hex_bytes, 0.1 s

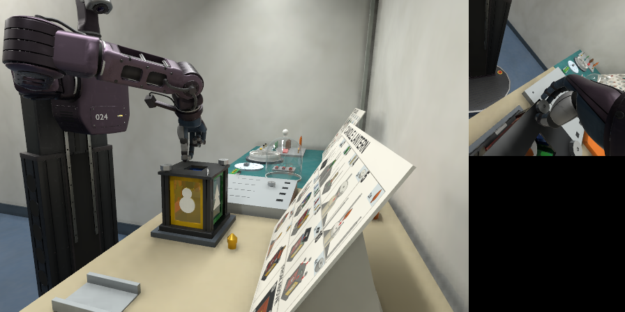R -119 151 736, -3 100 -6, 4 6 100, 28, tips 12 19 105, 20 59 106, 6 59 105, -8 34 56, -18 34 49. Base. Camera 287, 0 20 98, 100 -2 0

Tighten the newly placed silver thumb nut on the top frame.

80A7F4803800800800C91800800800800800800800800800800800800800800800800800800
